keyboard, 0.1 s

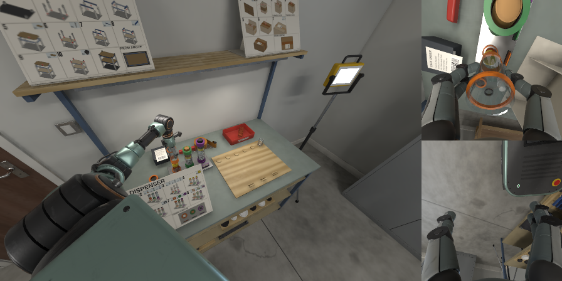R 241 1058 -225, 11 99 9, -79 4 61, 126, tips 0 -75 146, 12 74 147, -12 74 147. L -231 648 570, 0 100 0, 64 0 -77, 42, tips 0 30 145, 12 -29 146, -12 -29 147. Base. Head 35 43. Camera 1699, 0 69 73, 100 0 0

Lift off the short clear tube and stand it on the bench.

L> d16 r4 s8 x15
